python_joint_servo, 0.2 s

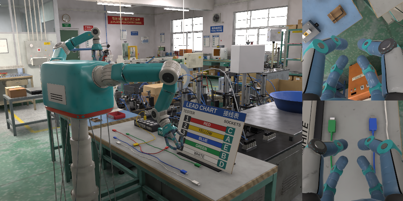R joints 68 86 -124 124 44 -82 -52, 217 -574 100, -11 -70 -71, -61 61 -51, 24, tips 0 -19 123, 19 0 123, 0 19 123, -19 0 123. L joints 100 77 -63 92 -67 113 -46, 426 346 511, 0 -1 -100, 0 -100 1, 24, tips 0 19 123, 19 0 123, 0 -19 123, -19 0 123. Torso joints 543. Base. Camera -849 -1359 628, 72 66 -21, 67 -74 -2
right.servo_j([1.182, 1.495, -2.163, 2.170, 0.761, -1.427, -0.900])
right.gripper.move(0.024)
right.move_thumb(0.000, -0.019, 0.123)
right.move_index(0.019, 0.000, 0.123)
right.move_middle(0.000, 0.019, 0.123)
right.move_ring(-0.019, 0.000, 0.123)
left.servo_j([1.737, 1.335, -1.097, 1.604, -1.178, 1.979, -0.810])
left.gripper.move(0.024)
left.move_thumb(0.000, 0.019, 0.123)
left.move_index(0.019, 0.000, 0.123)
left.move_middle(0.000, -0.019, 0.123)
left.move_ring(-0.019, 0.000, 0.123)
torso.move(0.543)
base.move(0.000, 0.000, 0.000)

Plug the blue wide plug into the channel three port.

right.servo_j([1.085, 1.538, -2.150, 2.141, 0.677, -1.372, -0.904])
right.move_thumb(0.000, -0.018, 0.123)
right.move_index(0.019, 0.000, 0.122)
right.move_middle(0.000, 0.019, 0.124)
left.servo_j([1.738, 1.335, -1.097, 1.603, -1.178, 1.980, -0.809])
left.move_thumb(0.000, 0.018, 0.123)
torso.move(0.542)
